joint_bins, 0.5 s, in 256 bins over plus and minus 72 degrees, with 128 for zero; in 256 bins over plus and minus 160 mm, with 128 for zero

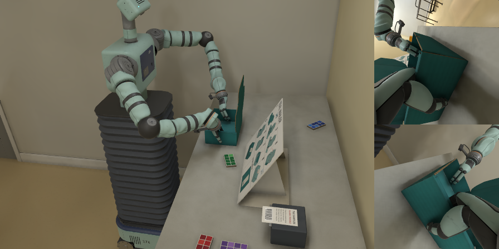R joints 39 46 -53 95 90 -55 -40, 460 -129 27, 28 0 -96, 1 100 0, 8, tips 13 30 104, 18 50 105, 3 51 104. L joints 76 50 -111 99 -4 -9 53, 468 108 22, 47 -3 -88, -1 100 -4, 8, tips 14 -29 104, 18 -50 105, 4 -50 104. Torso joints 347. Base. Camera 688 -1520 922, -24 84 -49, 97 23 -7

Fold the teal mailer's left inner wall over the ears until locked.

128 128 128 128 128 128 128 72 128 121 129 128 135 128 128 133 129 128 128 128 128 128 128 128 74 127 135 128 128 122 128 128 122 128 128 128 128 128
